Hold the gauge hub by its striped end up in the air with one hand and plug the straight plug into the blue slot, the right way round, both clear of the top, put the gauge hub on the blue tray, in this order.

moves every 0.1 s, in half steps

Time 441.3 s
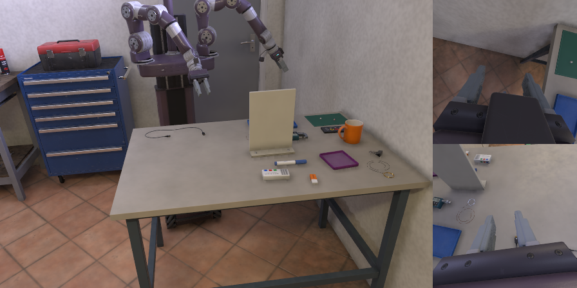C526 R484622637529564429407500462036e422535700 L601624745553584509516500401070e519524740

B498431486
B498429486
B498428486
B498426486
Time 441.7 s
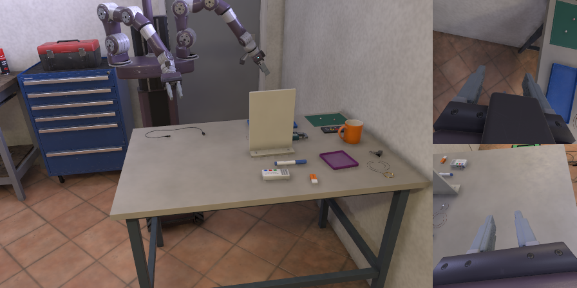C526 R447622627525564428406500467036e391535693 L568624730554584506512500401070e489524730

B498426486
B498428486
B497429486
B497430486
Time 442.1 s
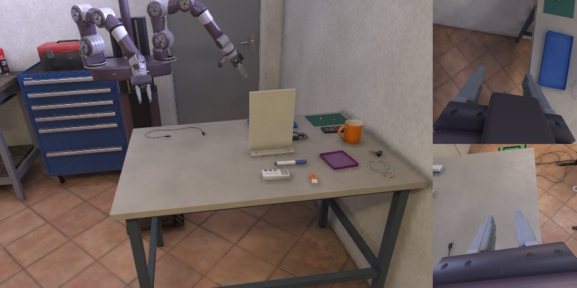C526 R411622619522565427404500471036e358535687 L537624716554584504508500400070e458524720

B498434487
B498437488
B498440488
B498445489
